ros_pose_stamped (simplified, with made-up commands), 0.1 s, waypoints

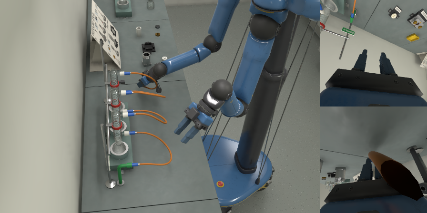R 541 -194 858, 42 -46 -78, 74 67 1, 13. L 443 515 1206, 65 27 -71, -38 93 0, 38. Base. Camera 643 1377 2213, -10 -71 -70, -99 12 1
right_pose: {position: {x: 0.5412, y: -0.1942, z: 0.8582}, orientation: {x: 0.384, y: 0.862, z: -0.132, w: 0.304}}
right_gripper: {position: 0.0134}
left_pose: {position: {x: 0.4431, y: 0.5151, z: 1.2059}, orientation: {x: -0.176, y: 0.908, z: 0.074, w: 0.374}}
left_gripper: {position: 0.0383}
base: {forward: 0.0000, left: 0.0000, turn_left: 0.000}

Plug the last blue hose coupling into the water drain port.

right_pose: {position: {x: 0.5396, y: -0.1883, z: 0.8735}, orientation: {x: 0.348, y: 0.872, z: -0.125, w: 0.321}}
right_gripper: {position: 0.0003}
left_pose: {position: {x: 0.4429, y: 0.5155, z: 1.2062}, orientation: {x: -0.176, y: 0.908, z: 0.074, w: 0.374}}
base: {forward: -0.0003, left: 0.0000, turn_left: 0.000}
